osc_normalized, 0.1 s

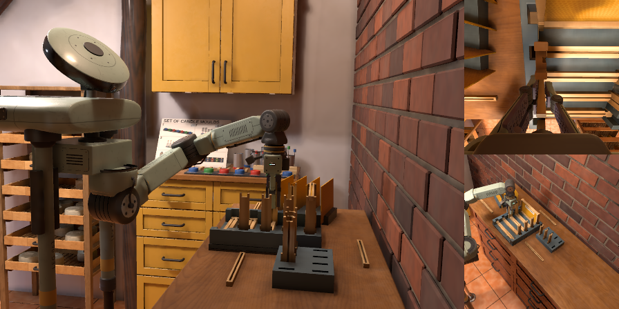R 631 232 92, 0 0 -100, 17 -99 0, 12. Base. Camera 1000 -1175 411, -33 93 -12, 94 34 2

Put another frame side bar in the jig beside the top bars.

[0.000, 0.000, 0.000, 0.000, 0.000, 0.000, 0.60, 0.000, 0.000, 0.000]
